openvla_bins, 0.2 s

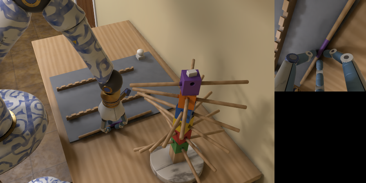R -95 127 1011, -6 63 77, 40 72 -56, 21, tips 0 -20 147, 16 8 146, -16 7 146. Base. Camera 807, 0 -73 -68

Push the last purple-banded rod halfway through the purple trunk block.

129 130 127 140 124 132 40 128 128 128 128 128 128 127 129 129 128 128 128
